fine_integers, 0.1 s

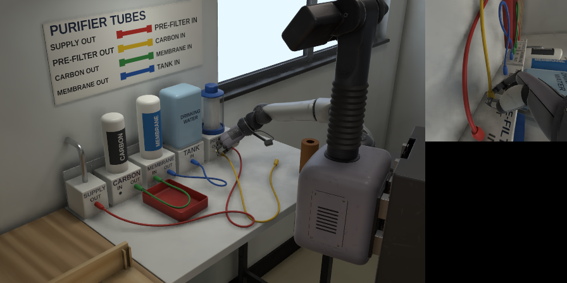R 556 -432 39, 55 -23 -80, 38 92 0, 3, tips 13 29 104, 14 51 105, 6 38 52, -8 37 46. Base. Camera -151 869 767, 45 -79 -42, -87 -49 -1
55590,-43196,3942,4896,24596,-1578,278,1250,2912,10371,1375,5104,10493,562,3797,5228,-847,3678,4619,0,0,0

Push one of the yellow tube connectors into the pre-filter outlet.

55665,-43209,3936,4900,24591,-1578,0,1310,3788,10089,1412,4206,10160,560,3806,5232,-844,3636,4664,-6,0,1
